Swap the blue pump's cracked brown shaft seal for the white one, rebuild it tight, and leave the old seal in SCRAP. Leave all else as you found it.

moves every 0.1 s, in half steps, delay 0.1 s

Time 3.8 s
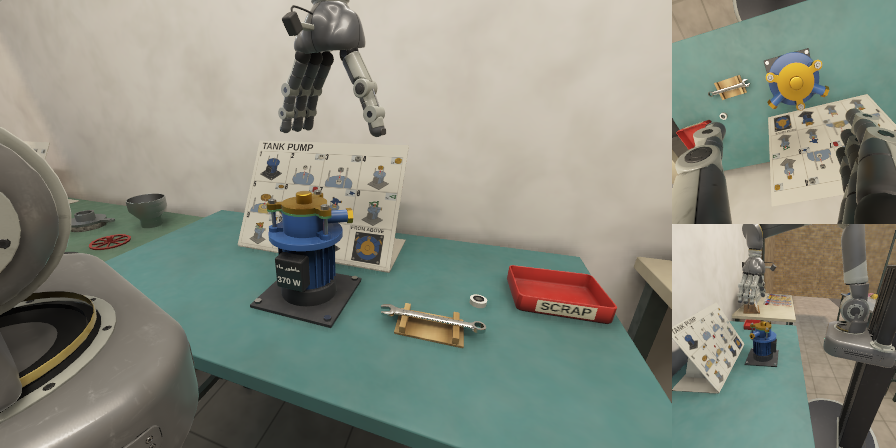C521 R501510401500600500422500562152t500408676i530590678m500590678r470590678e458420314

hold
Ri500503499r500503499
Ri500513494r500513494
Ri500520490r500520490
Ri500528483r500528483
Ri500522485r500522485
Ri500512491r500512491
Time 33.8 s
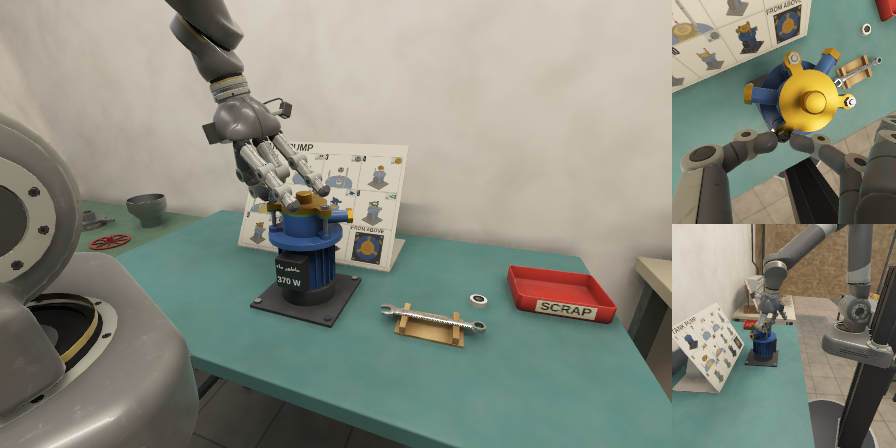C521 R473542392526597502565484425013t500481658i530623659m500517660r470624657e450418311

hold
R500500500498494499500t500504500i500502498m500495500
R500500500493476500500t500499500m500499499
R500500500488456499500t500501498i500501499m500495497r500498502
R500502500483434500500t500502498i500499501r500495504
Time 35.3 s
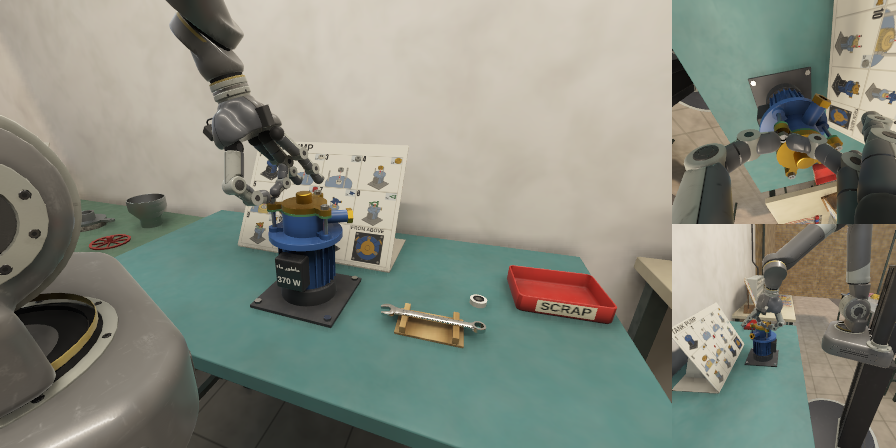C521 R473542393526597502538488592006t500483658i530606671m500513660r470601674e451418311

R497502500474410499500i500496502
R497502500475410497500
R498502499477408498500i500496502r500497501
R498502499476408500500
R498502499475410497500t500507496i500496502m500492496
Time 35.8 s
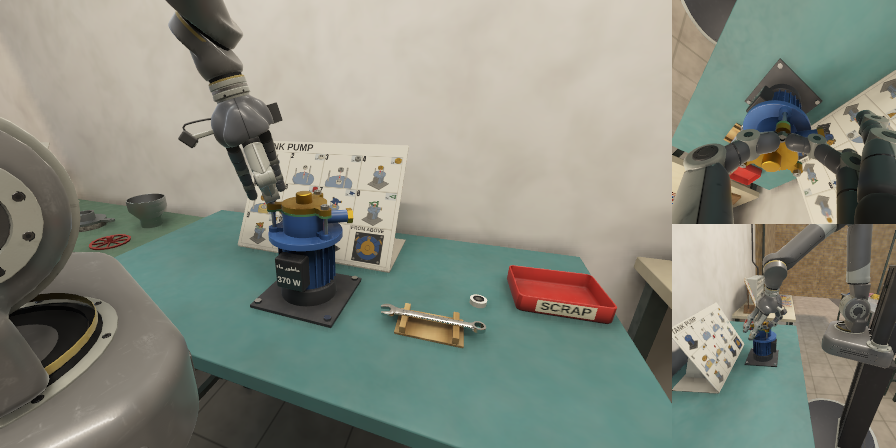C521 R472542393526597502460508591005t500483658i530601674m500512659r470596676e451418311

R498502499475410497500
R500502500475410497500
R500502500474410499500t500507496i500498501m500493497
R500502500474410499500
R500502500477410498500
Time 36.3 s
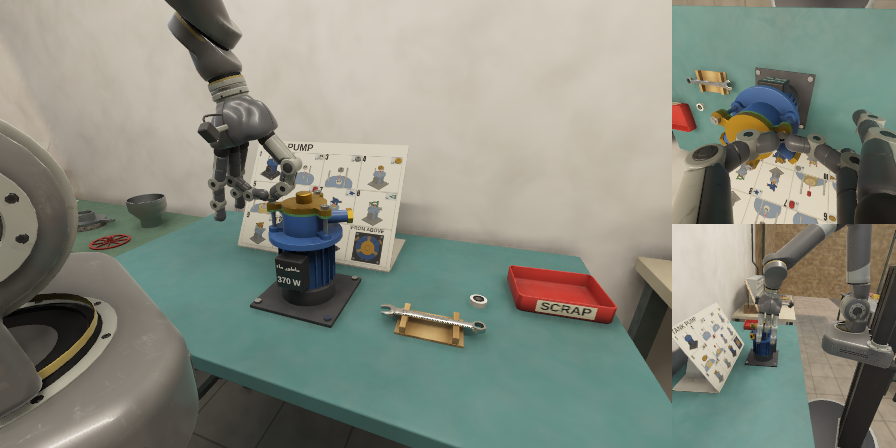C521 R472542393526597501404525514005t500483659i530597676m500511659r470595676e451418311

R501502498477408498500e510502497
R500502500477408498500
R502502501477412498500
R500502500484442499500
R499502502493480500500
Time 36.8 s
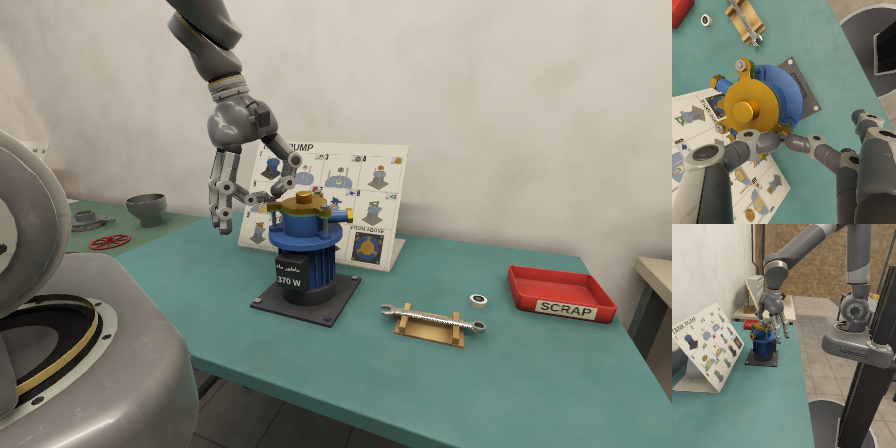C521 R472542392526597502423522440005t500483658i530597676m500512659r470595676e453418310

hold
R499502502500500500500
hold
Rt500507495i500499500m500493498
R500500500
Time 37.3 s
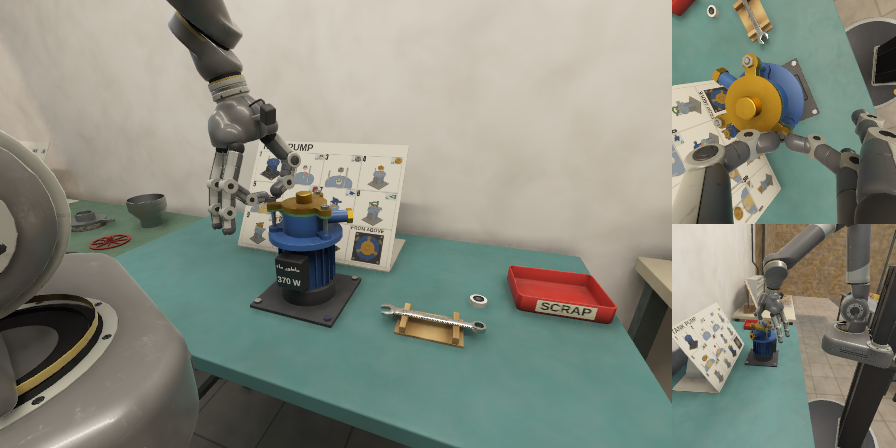C521 R472542392526597502426521436005t500483658i530597676m500512659r470595676e453418310

R500496500
R500490500i500499500
R500484500
R500486500
hold
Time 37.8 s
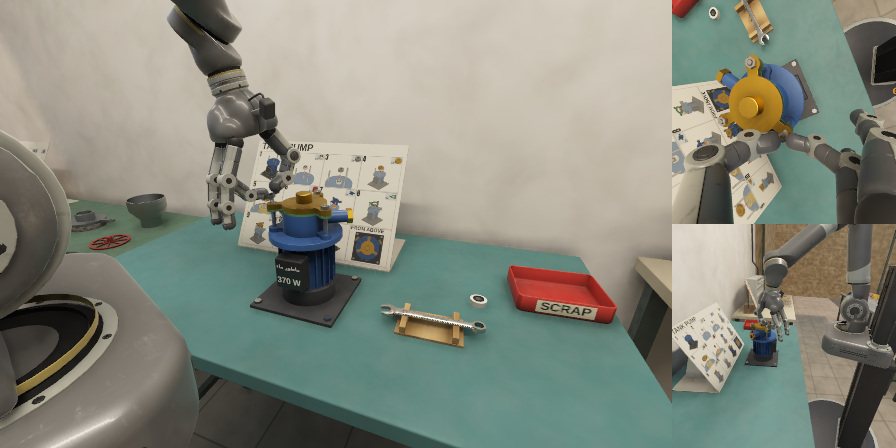C521 R472539392526597502426521436005t500484657i530595676m500513661r470595676e452418309

hold
hold
R481494506506518502500m500491494
R459492513512538504500
R450508516517554504500
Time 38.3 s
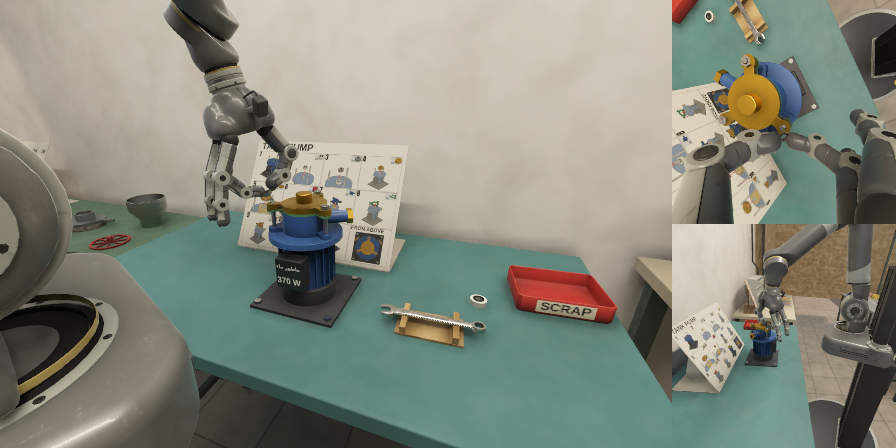C521 R469538393525597502419522445005t500484657i530595676m500513662r470595676e451418309

R450528516517566507500
R455538515519570508500
R461540514520570509500
R466542510520572509500
R473544508519576511500
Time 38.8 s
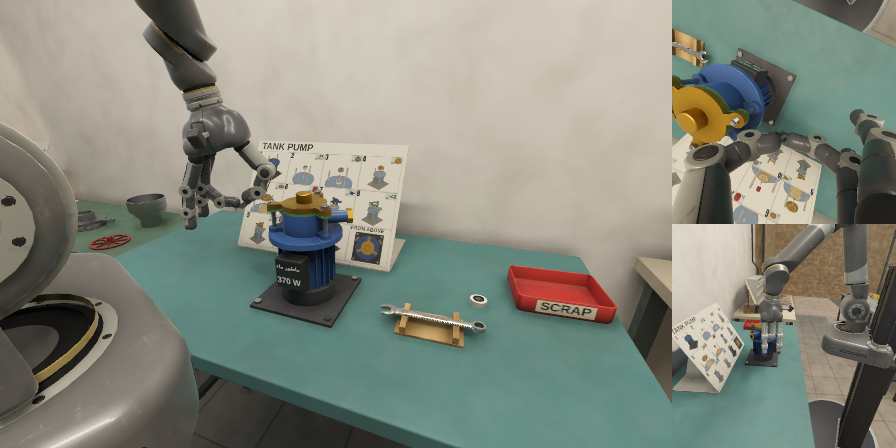C521 R457547398521598505402520509005t500484657i530595676m500513662r470595676e453420315

R477546508518576513500
R480546508518576513500t500505498m500490493
R482546505518576513500
R485548504517576514500
R488550504515578513500
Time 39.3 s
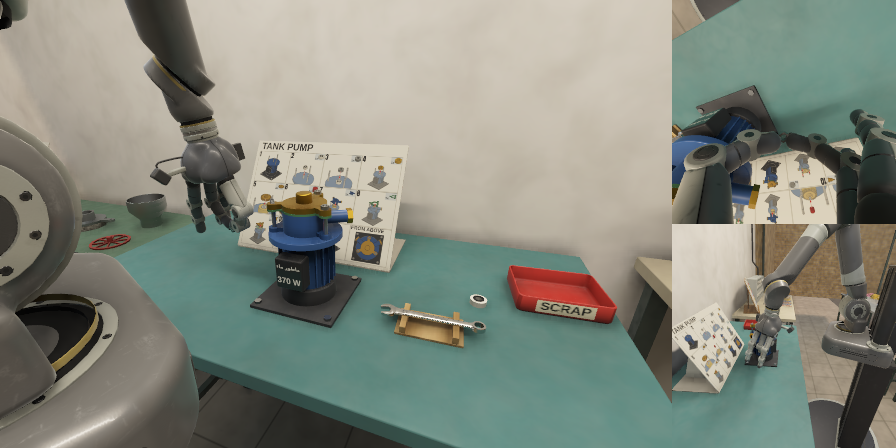C521 R450561400514599508440501580005t500484657i530595676m500512661r470595676e455423326

R490554503514578515500
R490558503514580515500
R493564503514580515500
R494570501513580516500
R496570499510570514500
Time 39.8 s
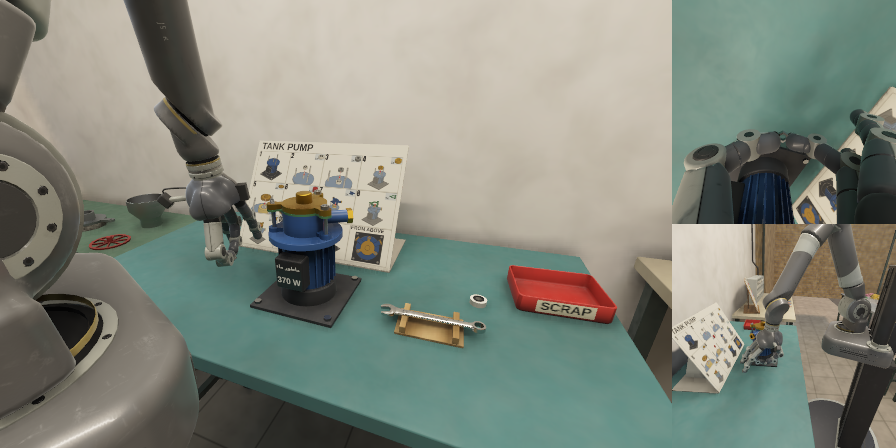C521 R448577401509599512506488599005t500484658i530595676m500512660r470595676e454427336

R498564499508548510500
R501550498505528506500
R501532498
R501516498
R500506500t500505497m500493496r500499500
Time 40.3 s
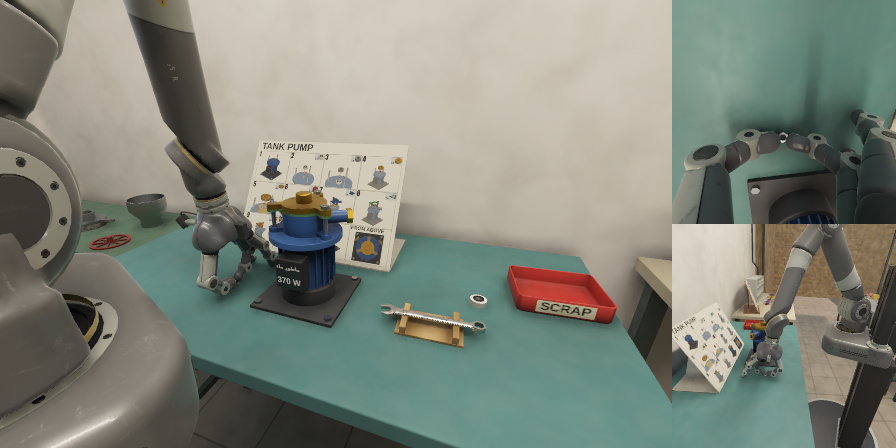C521 R447591401506599513539485591005t500483658i530595676m500512660r470595676e450434348

Rt500503498m500496497
Ri500501500m500496498r500501500
Ri500504498r500504498
Rt500501499i500502499m500498499r500502499
Rt500500501i500499500m500499500r500498500
